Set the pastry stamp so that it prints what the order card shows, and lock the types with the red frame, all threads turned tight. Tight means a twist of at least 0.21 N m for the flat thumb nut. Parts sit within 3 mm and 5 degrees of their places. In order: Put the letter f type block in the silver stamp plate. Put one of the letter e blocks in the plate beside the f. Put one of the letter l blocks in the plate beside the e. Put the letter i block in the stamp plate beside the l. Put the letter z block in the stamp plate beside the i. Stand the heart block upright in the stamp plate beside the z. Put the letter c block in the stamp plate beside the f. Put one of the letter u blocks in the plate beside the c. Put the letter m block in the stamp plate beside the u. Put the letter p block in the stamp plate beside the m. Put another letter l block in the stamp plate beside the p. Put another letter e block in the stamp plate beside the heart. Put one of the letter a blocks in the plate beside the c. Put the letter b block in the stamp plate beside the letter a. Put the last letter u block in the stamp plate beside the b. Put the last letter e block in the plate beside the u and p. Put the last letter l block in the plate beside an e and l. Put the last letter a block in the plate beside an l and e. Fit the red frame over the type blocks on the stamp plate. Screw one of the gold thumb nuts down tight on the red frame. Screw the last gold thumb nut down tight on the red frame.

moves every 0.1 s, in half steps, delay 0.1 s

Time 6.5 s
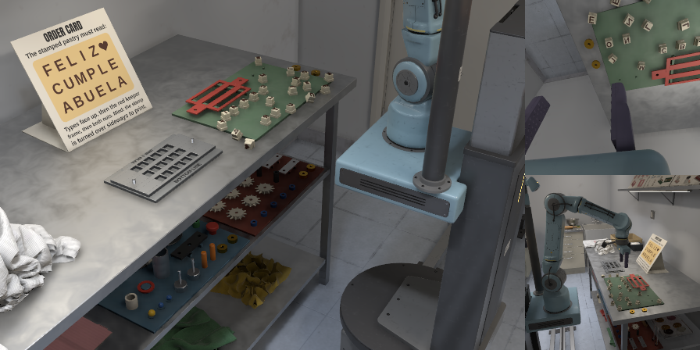C533 R540656710501600500445501417072e589582650

hold
R499500498
R498498497498498497500
R492496488495496489500
R484494477492494481500
R478492464488488472500
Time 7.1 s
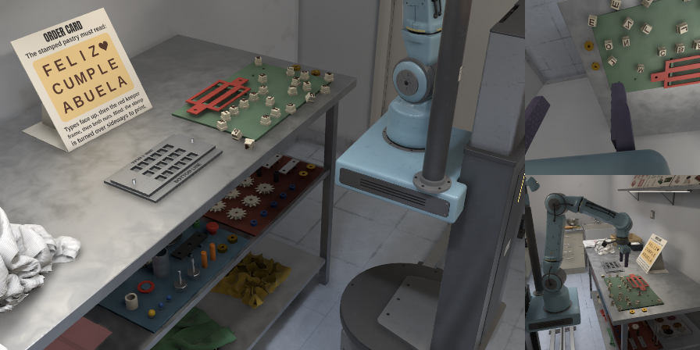C533 R539656708506600498446502416072e587583651

R472488456483484465500
R469488451481484462500
R466486448478486462500
R470486453479488463500
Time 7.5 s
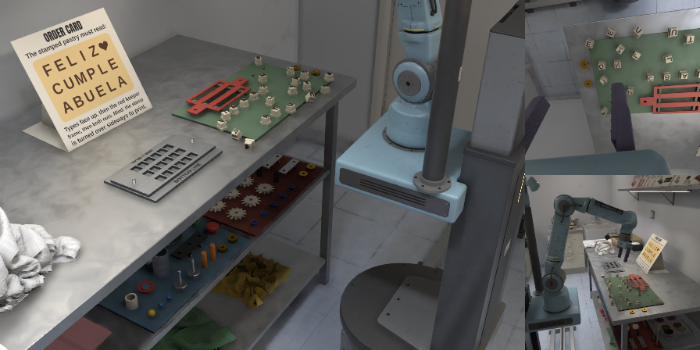C533 R533653699532594488456503410072e577586657

R477488463481488469500
R485492474486492480500
R493496486493496490500
R498498494497498495500
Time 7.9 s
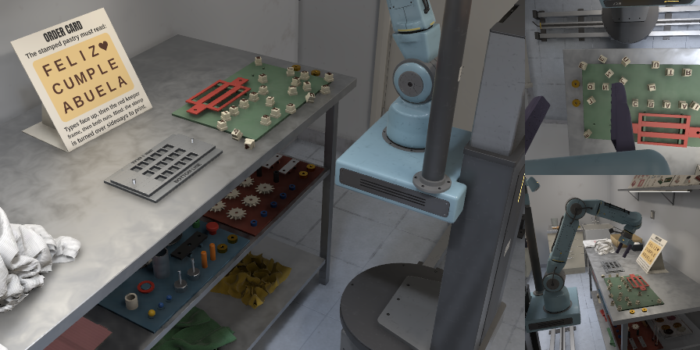C533 R528650691550584480463501407072e569588660

R499500498
hold
hold
hold
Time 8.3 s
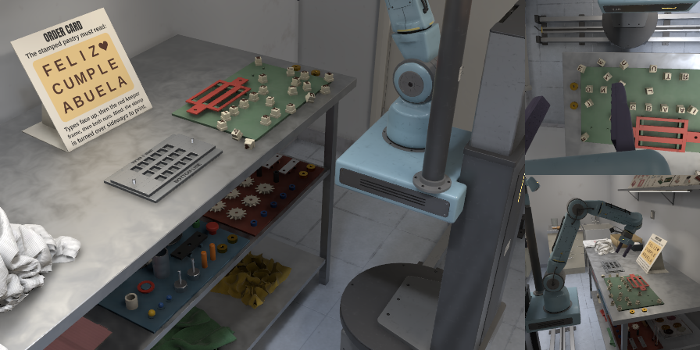C533 R528650691551583480463500407072e569589660

R498500497
R495500489
R482500471
R469500451
R455500431
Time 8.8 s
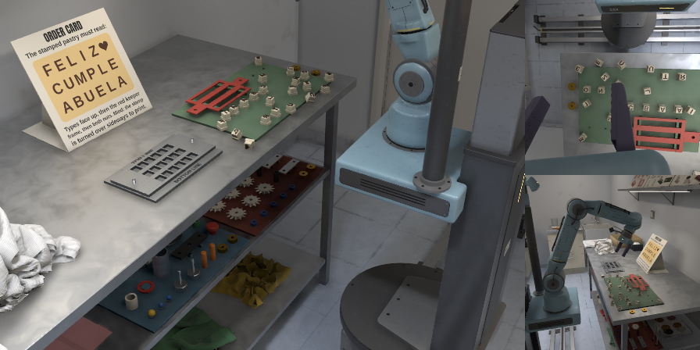C533 R524650685551583480463500407072e568589659

R445500417
R440500410
R444500412
R454500427
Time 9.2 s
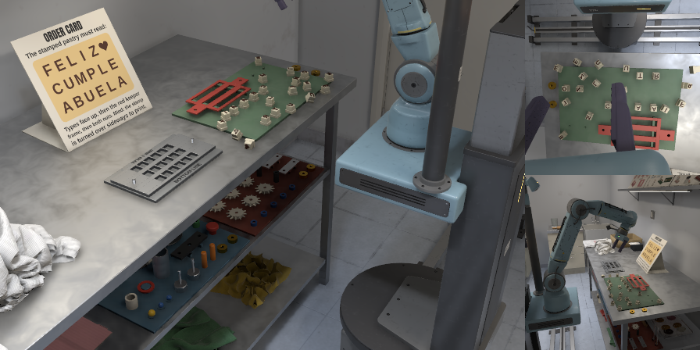C533 R511650666551583480463501407072e562590655

R463500443
R476500465
R489500484
R497500495
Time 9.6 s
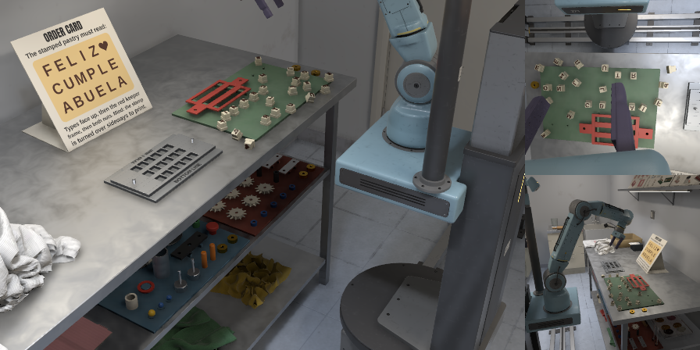C533 R506650658551584480463500407072e558592653

R499500498
hold
hold
B500501500
B500507500
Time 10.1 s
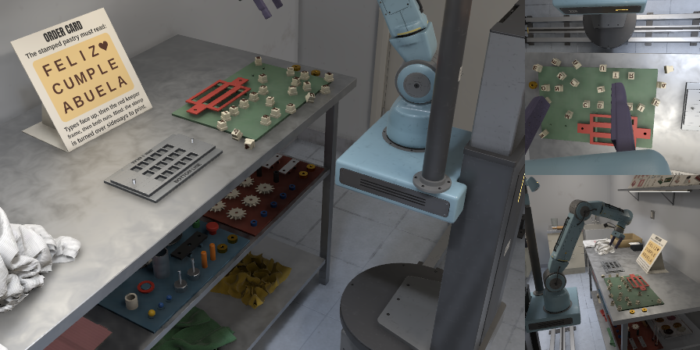C533 R506650658551584480463500407072e558592653

B500519500
B500532500
B500544501
B500553501
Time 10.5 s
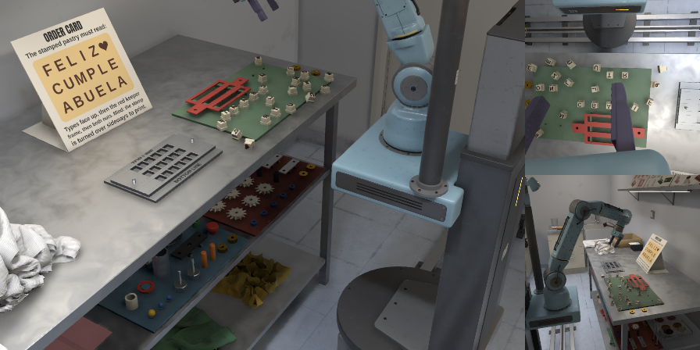C533 R500650650551584480463500407072e551592643

B500558500
B500560500
B499557501
B499553501
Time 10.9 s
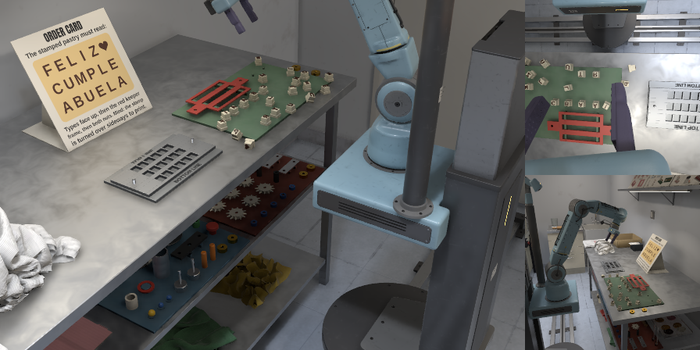C533 R485650625551584480463500407072e537592621

B501546500
B501536500
B499523500
hold
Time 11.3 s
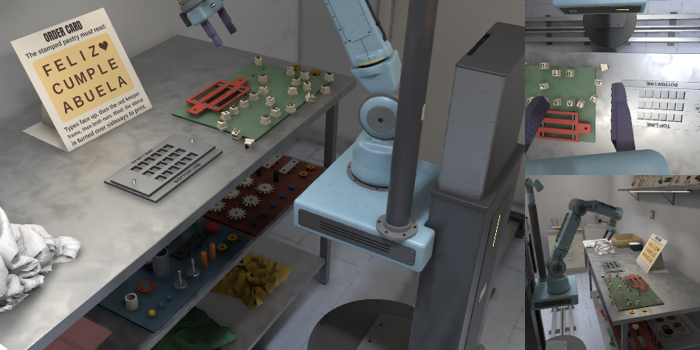C533 R475650611551583480464500407072e528592607

hold
hold
hold
hold
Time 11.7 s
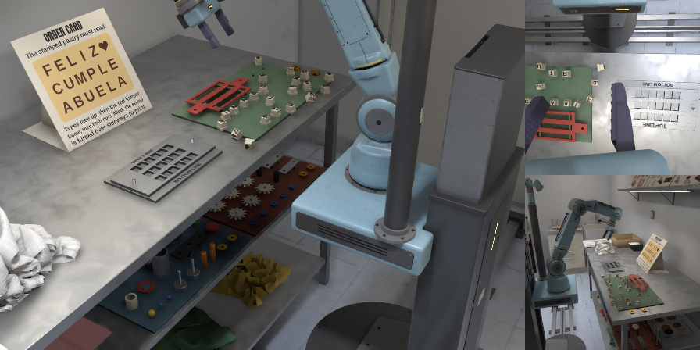C533 R476650612551584480463500407072e528592608

hold
hold
R500502500500500500460
R499506503499498503460
R501520512496490508460
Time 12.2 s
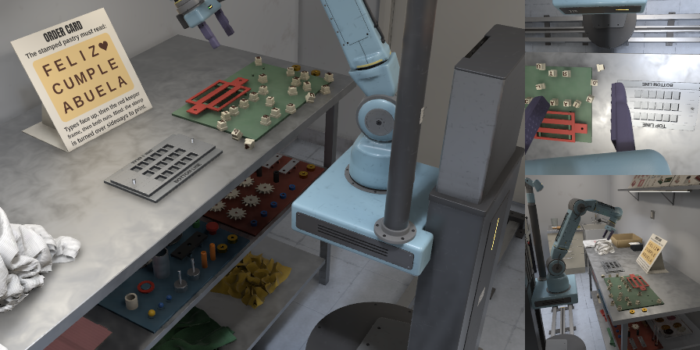C533 R476651612551584480464500407069e528592607

R500536522495484513463
R499554534493474522500
R501566543492464530500
R501578550492458535500
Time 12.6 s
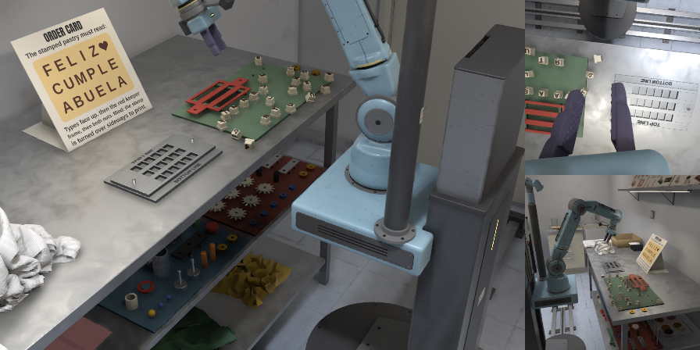C533 R476662619541590484484490402028e530591609

R500584553494456533500
R499590554495454532500
R499596554498452533500
R500596553501452533500
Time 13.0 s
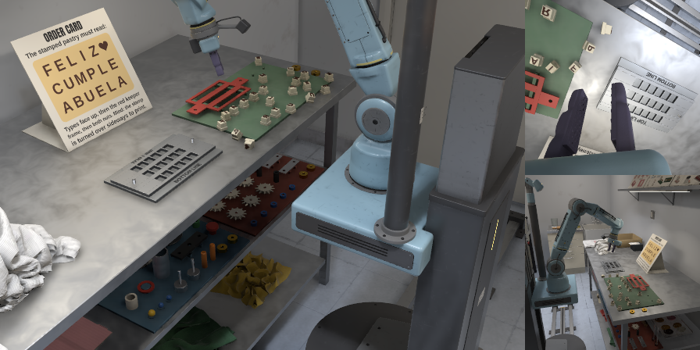C533 R476679629525596491517486402028e531592614

R500594553504454531500
R500590549506458527500
R500582539506464523500
R501570526503476515500
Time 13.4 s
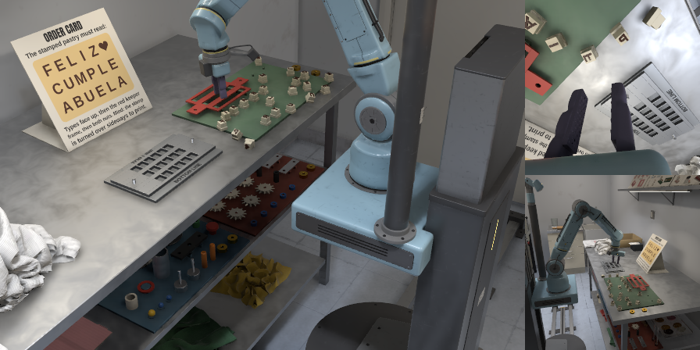C533 R475700640506600498550495414028e529595622

R501558516503486508500
R500542507
R500524500
R500512500
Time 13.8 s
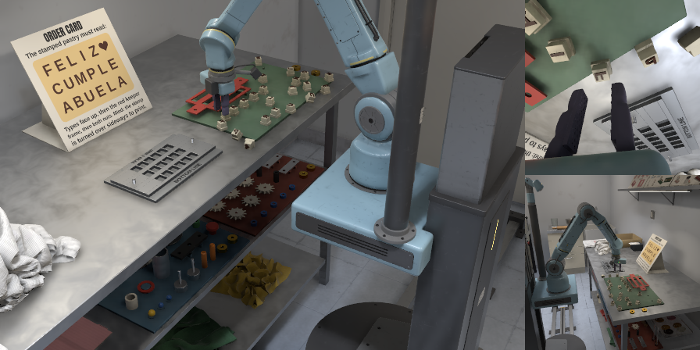C533 R476711642501600500559499419028e525598626

R500504500501500502500
hold
hold
hold
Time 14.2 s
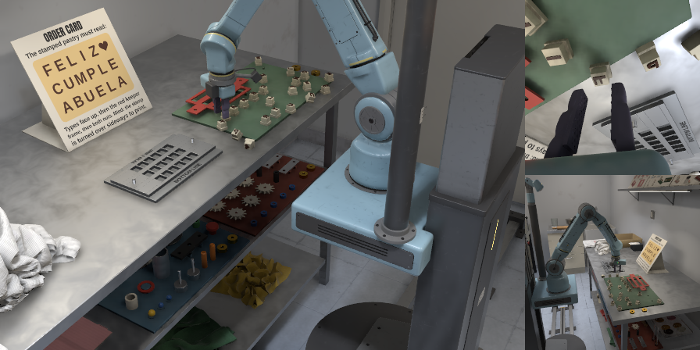C533 R476712642501600500559500419028e525598626

hold
R499500503
hold
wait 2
R500506500
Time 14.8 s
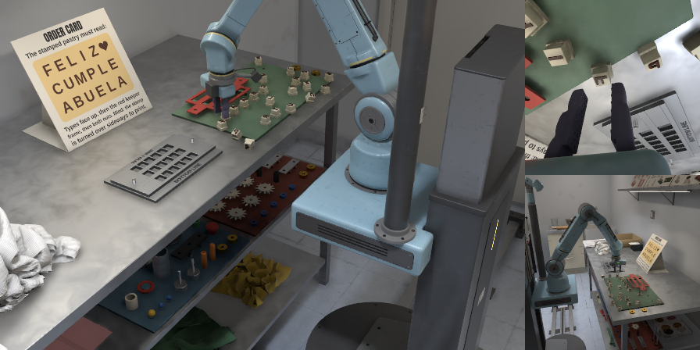C533 R476712643501600500559500419028e525598626

R500512500501502497500
R500520500
R500526500
R500526500
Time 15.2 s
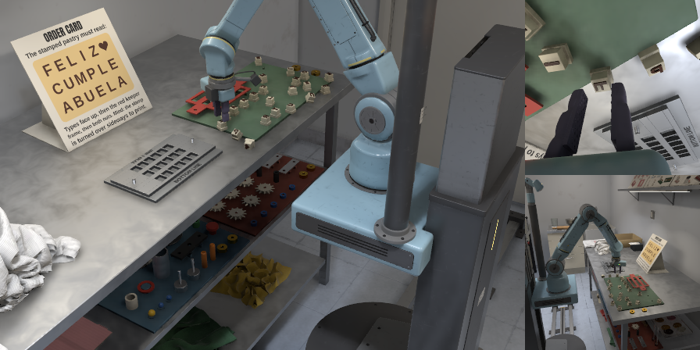C533 R476716643502600500558499418028e522600627

R498522501500500500496
R499514503
R499508506
hold
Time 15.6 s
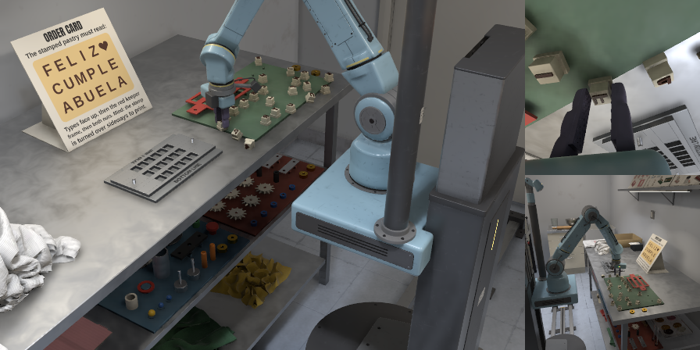C533 R475719643502600500558499418024e520602629

hold
R500500500500500500487
hold
hold
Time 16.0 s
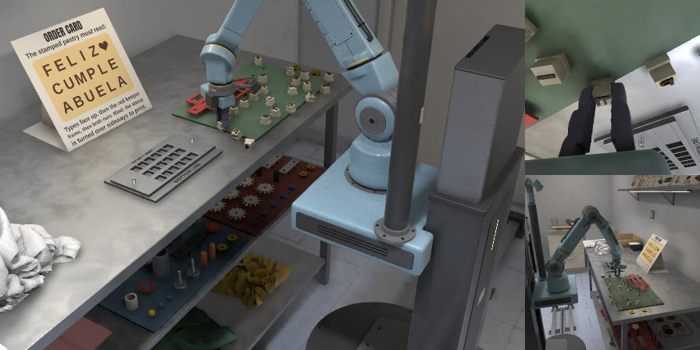C533 R475719644502600500558499418017e520602629

hold
hold
hold
R499490498
R499476498
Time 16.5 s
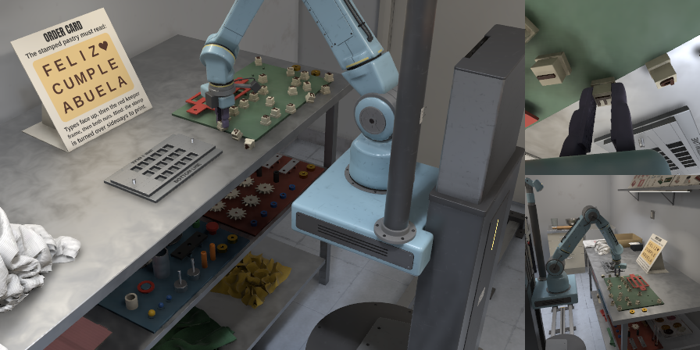C533 R475718643502600500558499418017e520602629

R499462498
R495458496500498500500
R481462484500494500500
R467472469500488500500
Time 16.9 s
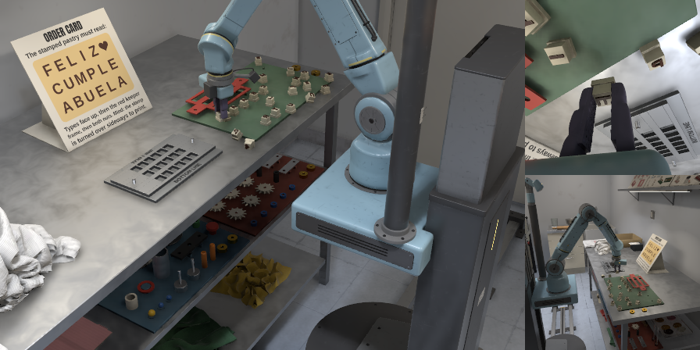C533 R474710642502600500559499419017e524598626

R445486453498480501500
R429496439498476501500
R419500432500474500500
R416502427498472501500
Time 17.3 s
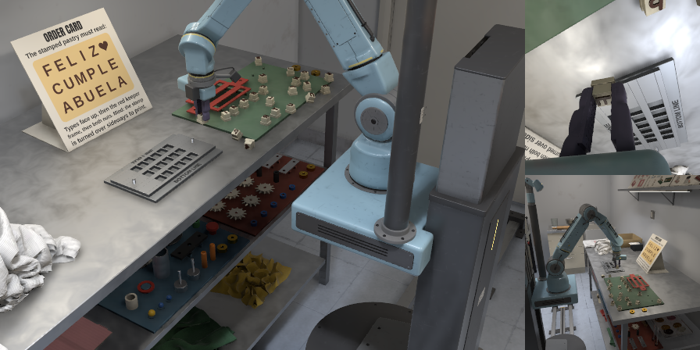C533 R459708630501600500572499431017e517601622

R421504431498472501500
R430506441498476501500
R449510455498482501500
R469514473500490500500
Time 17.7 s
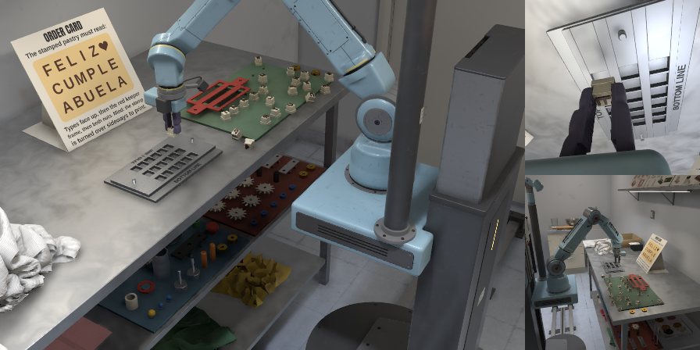C533 R444710617501600499584499445017e506608618

R485512489
R495510496501498502500
hold
hold
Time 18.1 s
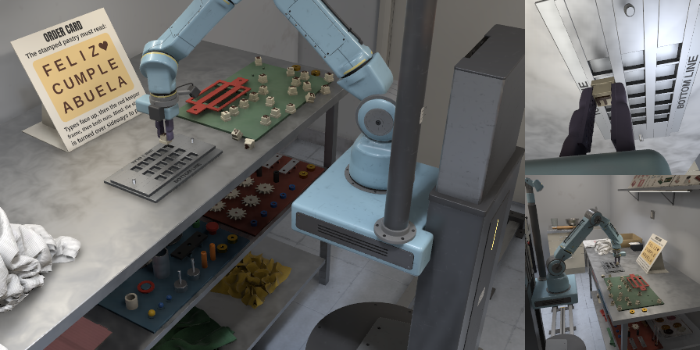C533 R442712615501600500585500447017e504609618

R500500500
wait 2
R501502504
R501504509499502498500
R504504512
R502504511
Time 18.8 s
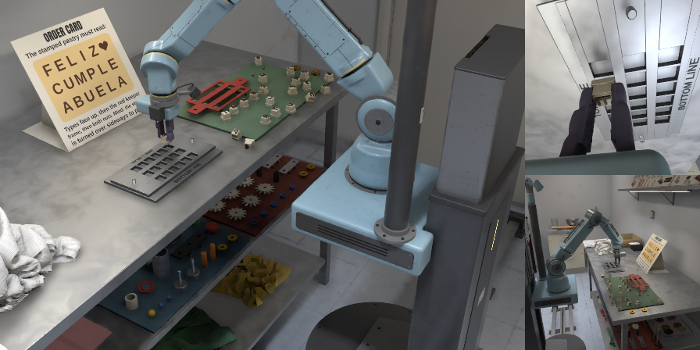C533 R442713617501600499584499446017e504610619

R503504508500502500500
R501506504
R499508503
R500510500
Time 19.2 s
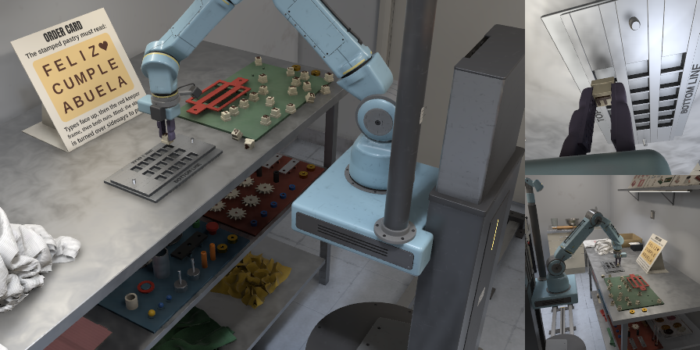C533 R442714618501600499584498445017e504611619

R500510500
R500510500
R500510500
R500510500
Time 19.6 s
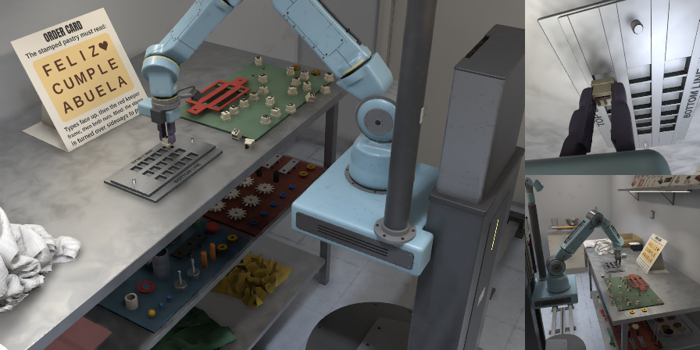C533 R442716618501600499584499445017e503612620

R500508500
R500508500
R500510500
R500514500
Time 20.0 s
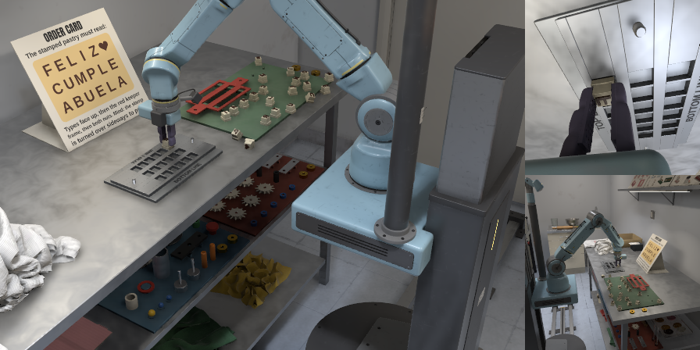C533 R442717618501600499584499445017e502612620

R500500500
hold
hold
hold
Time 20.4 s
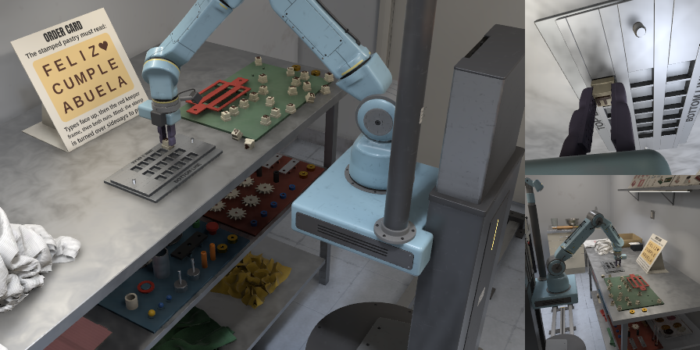C533 R442717618501600499584499445017e502612620

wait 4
R503502501
hold
hold
R500502500
R500504500
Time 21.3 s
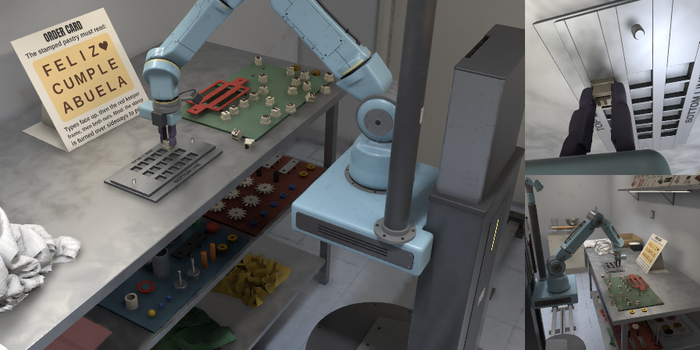C533 R443717618501600499584499445017e502612620

R500506500
R500506500
R500506500
R500506500
